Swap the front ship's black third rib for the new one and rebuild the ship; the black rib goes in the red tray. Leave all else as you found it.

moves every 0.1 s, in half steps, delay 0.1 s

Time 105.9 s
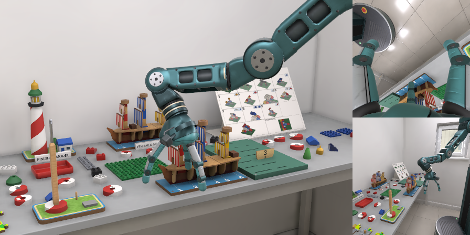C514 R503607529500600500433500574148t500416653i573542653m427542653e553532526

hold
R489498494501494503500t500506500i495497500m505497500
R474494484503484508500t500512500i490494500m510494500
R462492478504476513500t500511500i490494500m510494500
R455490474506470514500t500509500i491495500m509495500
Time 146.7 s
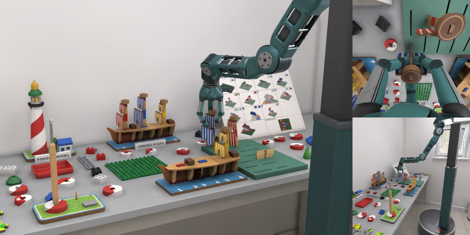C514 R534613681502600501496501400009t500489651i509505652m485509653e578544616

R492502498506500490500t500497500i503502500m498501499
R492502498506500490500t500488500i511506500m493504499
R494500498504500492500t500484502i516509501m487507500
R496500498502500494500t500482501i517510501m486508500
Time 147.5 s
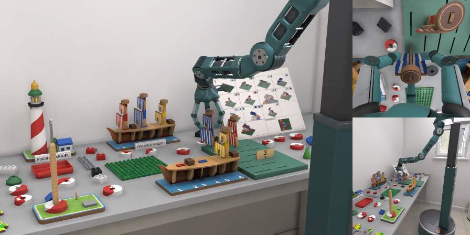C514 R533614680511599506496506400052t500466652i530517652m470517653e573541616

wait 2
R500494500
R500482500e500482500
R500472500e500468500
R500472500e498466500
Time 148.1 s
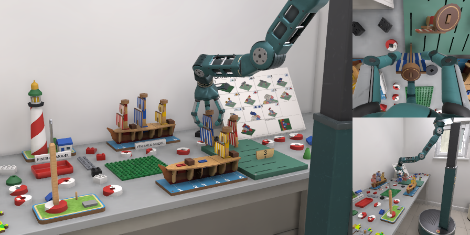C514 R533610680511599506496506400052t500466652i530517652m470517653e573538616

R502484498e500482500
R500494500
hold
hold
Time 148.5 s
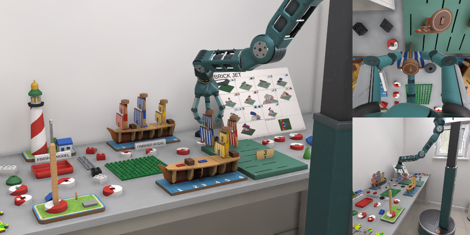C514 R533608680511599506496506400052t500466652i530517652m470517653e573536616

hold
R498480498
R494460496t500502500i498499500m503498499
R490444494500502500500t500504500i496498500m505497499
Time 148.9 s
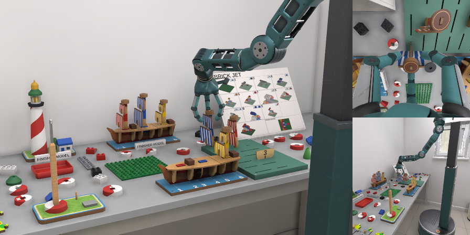C514 R532605680511599506496506400052t500466652i530517652m470517653e573536616

R486438488500504502500t500504500m505497500
R477442469500514508500t500504500i496498500m504498500
R469452449500522512500t500501500i499499500m501500500
R460466427500528512500t500507498i490494497m509495497
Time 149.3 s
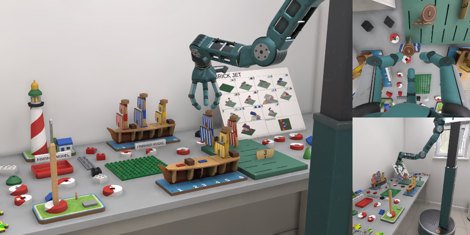C514 R528593676507600505489506401041t500471652i525515652m475514652e573537613

R454482413498532510500t500501500i499499500m501499500
R452500405496534508500t500505499i493496498m507496498
R454512405494534506500t500513496i485491493m516491493
R458522405492536504500t500499501i502501501m497502501
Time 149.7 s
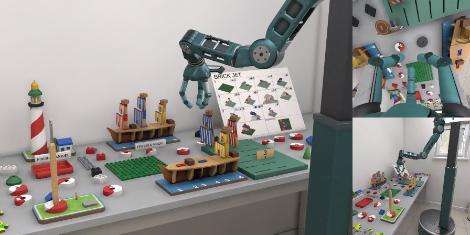C514 R519591657501600503467504406029t500476651i519511651m481511651e570538607

R460528405490536504500i507504503
R464532405490534502500
R468536405490534502500
R474542405492536500500
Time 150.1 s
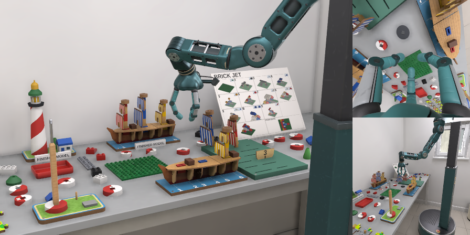C514 R510598634499600497441497419036t500474652i522513652m477513652e562536600

R480546405492536500500
R488548406494536500500
R496550406498534500500
R510548410504532498500
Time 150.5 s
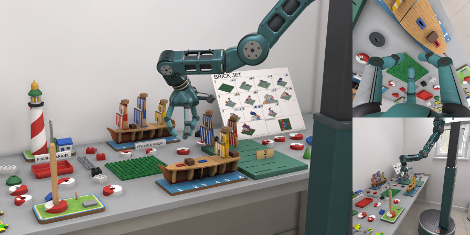C514 R507607617498600494424495435037t500473652i523513652m477513652e558534596

R520544416506530496500
R524534437508524496500
R521520458506514496500
R512510480504506498500
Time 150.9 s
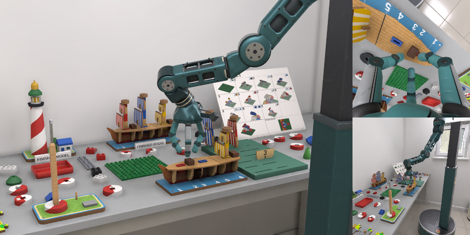C514 R511615601500600500413500450037t500473652i523513652m477513652e557534588

hold
hold
hold
hold
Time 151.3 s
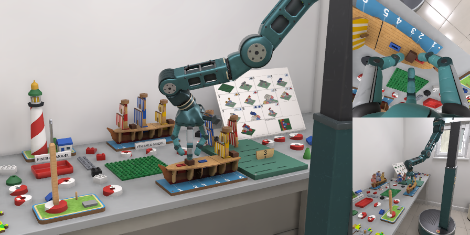C514 R512616600500600501413501451037t500473652i523513652m477513652e558534587

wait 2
R500508500
R498518498498502500500
R498522498
R498520500500500502500
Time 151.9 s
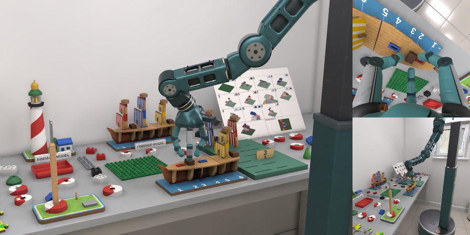C514 R512617600500600500412500452037t500473652i523513652m477513652e557533587

R500514500
R500508500t500503500i498499500m502499500
R500506500t500505500i496498500m504498500
Rt500505500
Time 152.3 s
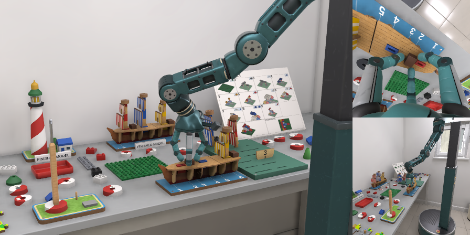C514 R512621600500600500412500452036t500474652i523513652m477513652e555532587

Rt500505500i496498500m504498500
Rt500505500i501500500m499500500
Rt500501499i498499499m502499499
Rt500504498i493496497m506496497
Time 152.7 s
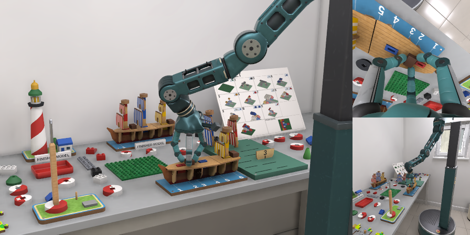C514 R512621600500600500412500452029t500480653i520512653m479512653e554532587

Rt500505497i490494496m510494496
Ri491495496
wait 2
R500494500i492496497m508496497
R500488500m508496497
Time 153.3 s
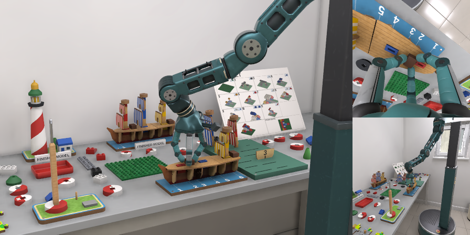C514 R512621600500600500412500452026t500480652i519511652m480511652e555532587

R502486500
R502484500
R500482500
R500482500
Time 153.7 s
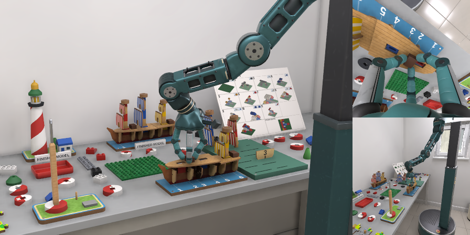C514 R512618600500600500412500452027t500480652i519511652m480511652e557533587

R500488500
hold
hold
hold
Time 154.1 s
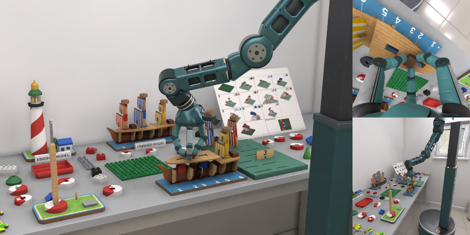C514 R512616600500600500412500452027t500480652i519511652m480511652e558534587

R492490506500496500500
R482482516500492500500
R465474539500482502500i491496496m509496496
R457470561500472502500i491497496m509496496
R458462579500466502500i491497496m509496496
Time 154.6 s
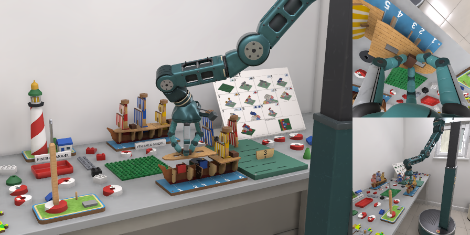C514 R507612605499600500417499444026t500480652i519511652m480511652e554531590

R470458589502464504500i492497497m509496497
R494456596504466506500i492497497m509496497
R520454597506472506500i492497497m509496497
R548454589506478506500i491497496m509496496
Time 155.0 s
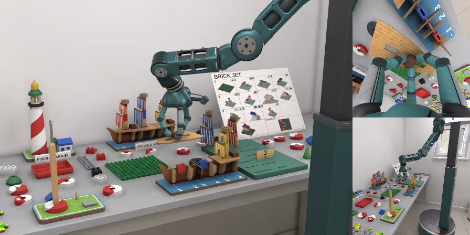C514 R502604621497600500432498427026t500480652i519511652m480511652e555531595

R568458578506486506500i491497496m509496496
R584466564506494506500i491497496m509496496
R593474554506500504500i491497497m509496496
R601482540504504502500i491497497m509496496
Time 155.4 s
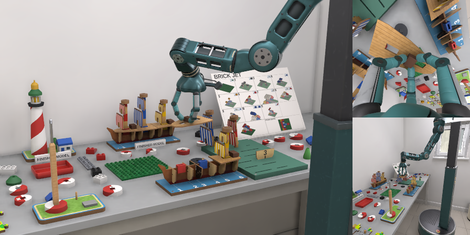C514 R514596638492600503440497420026t500480652i519511652m480511652e570540598

R607488531502510502500i491497497m509496496
R612496519502516502500i491497496m509496496
R612504511502520500500i491497496m509496496
R610516499500522498500i491497496m509496496
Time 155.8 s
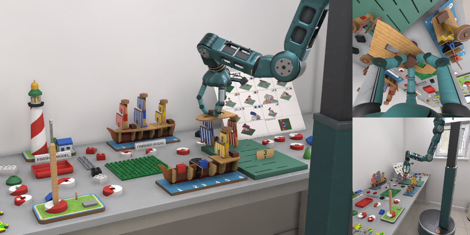C514 R540593646490599506434497425026t500480652i519511652m480511652e591548594

R608526489498524498500i491497497m509496497
R603536478498528498500i491497497m509496497
R597544470496530496500i491497497m509496497
R587556462494532494500i491497496m509496496
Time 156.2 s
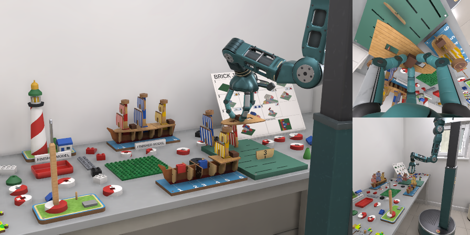C514 R562599643492599506421497439026t500480652i519511652m480511652e605550586

R575566456492532494500i491497496m509496496
R557574451492530492500i491497496m509496496
R541576451492526492500i491497496m509496496
R523566465494518496500i491497497m509496496
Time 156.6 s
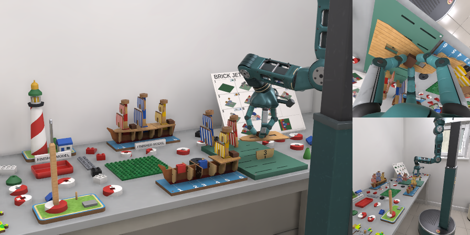C514 R576611635496600502410498456026t500480652i519511652m480511652e610550581

R510548480496510498500i491498497m509496496
R502524492i491498496m509496496
R500508498i491497496m509496496
Ri491497496m509496496
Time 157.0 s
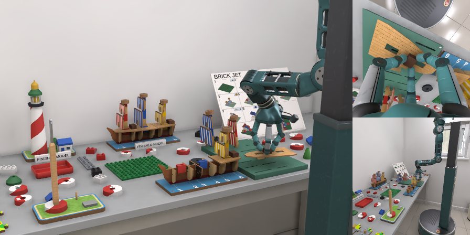C514 R579622629499600500407499464026t500480652i519511652m480511652e611550580

Ri491498497m509496496
Ri491498497m509496496
Ri491498497m509496496
R500502500i491497497m509496497
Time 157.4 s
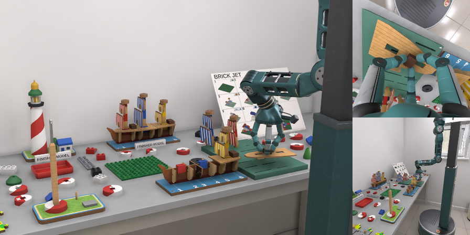C514 R579622629499600500407499464026t500480652i519511652m480511652e611550580

R500518500i491497497m509496497
R500534500502500498500i491497496m509496496
R500542500i491498497m510496496
R498540500t500504499i491498497m510496496
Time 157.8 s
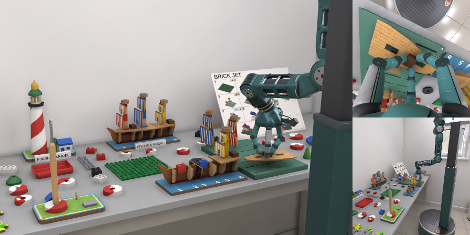C514 R579626629499600500407499464026t500480652i519511652m480511652e611550581

R498530500i491498497m509496496
R500518500502498500500i491498497m510496496
Ri491498496m510496496
R500502500500500500500i491498496m510496496
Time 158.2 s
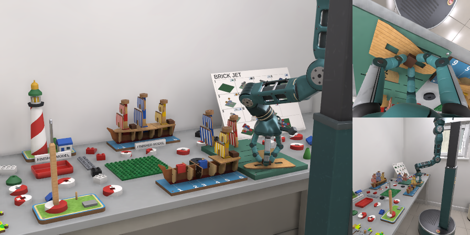C514 R579632629500600501407500463026t500480652i519511652m480511652e609550582

Ri491498497m509496496
Ri491498497m509496496
Rt500503499i493498498m507497497
Rt500501499i498499499m502499499
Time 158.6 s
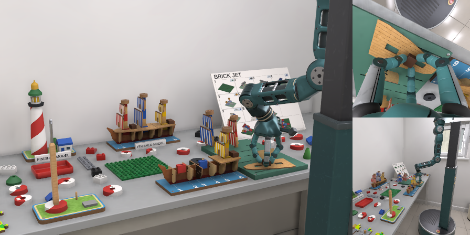C514 R579632629500600501407500463027t500480652i519511652m480511652e609550582

R500498500t500499500i501500500m499500500
Rt500499500
Rt500498500i501501500m499501500
Rt500497500i502501500m498501500
Rt500496500i503502500m497502500
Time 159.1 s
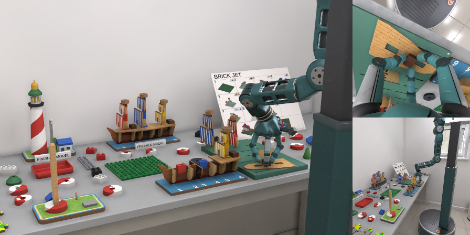C514 R579632629500600501407500463031t500477652i521512652m478513652e609550582

Rt500496500m498501500
hold
hold
hold
R500484500
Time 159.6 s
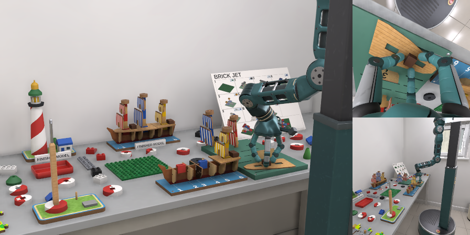C514 R579632629500600501407500463037t500473652i523513652m476514652e609550582

R498468500500498500500t500503500i498499500m502499500
R496458500502490498500t500508500i493496500m507496500
R490454500504478496500t500501499i498499499m502499499
R482446500506470494500t500505498i493496497m507496497
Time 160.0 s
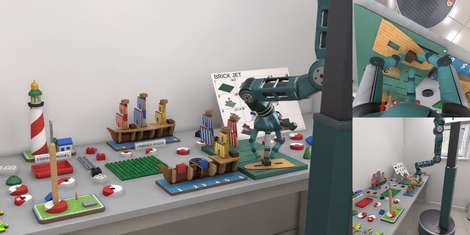C514 R578625629501600502409501459029t500478652i520512653m480512653e611550581

R476442499506466492500t500504500i497498500m503498500
R468440499506464492500t500503501i498499501m502499501
R466442497504464492500t500502501i499499501m501499501
R464442495504464494500
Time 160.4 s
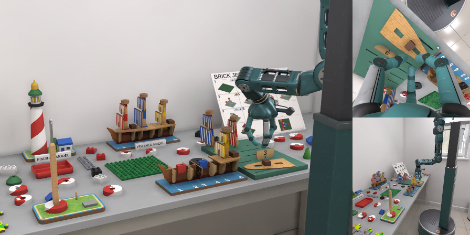C514 R574615629504600507420507440022t500481652i517510652m483510652e613550581

R462444495504464494500t500504498i494497497m506497497
R460448493506466494500t500501500i500500501m500500501
R460450491506466492500t500503499i497498499m503498499
R458454489504464492500t500505499i495497498m505497498
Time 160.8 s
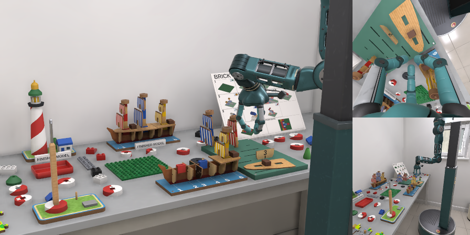C514 R566603628507599512439513422015t500484651i514508651m486508651e612550582

R456458487504464494500t500499500i499500500m501500500
R456462485504464494500t500501499i497498499m503498499
R456466483504464494500t500497501i503502502m497502502
R454470481506464494500
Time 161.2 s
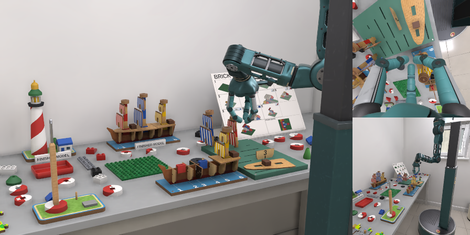C514 R557594626508598517462519410011t500485651i512507651m488507651e609550583

R452476479506464496500t500498502
R453482477504462496500t500499501
R453488475504462496500
R451494471504464496500
